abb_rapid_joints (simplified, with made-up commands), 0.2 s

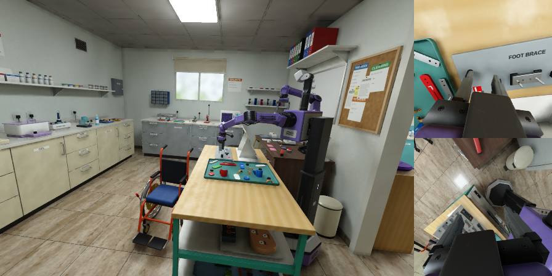R joints 155 52 64 112 90 128 -100, 361 -200 461, 0 0 -100, -94 -35 0, 94. L joints 107 73 51 85 -59 -80 60, 490 500 83, 0 0 -100, 49 -87 1, 43. Torso joints 824. Base. Camera -680 1525 523, 79 -57 -22, -58 -81 5
T_ROB_R: MoveAbsJ [155.4,51.7,64.4,112.1,89.6,128.4,-99.8], v10, fine, tool0;
T_ROB_R: g_MoveTo 94.0;
T_ROB_L: MoveAbsJ [107.4,73.2,50.6,84.7,-59.4,-80.1,60.2], v10, fine, tool0;
T_ROB_L: g_MoveTo 43.3;
Set_torso [823.8];
Set_base [0.0,0.0,0.0];

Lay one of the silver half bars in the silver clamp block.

T_ROB_L: MoveAbsJ [110.4,80.6,47.8,82.3,-59.8,-81.5,82.5], v300, fine, tool0;
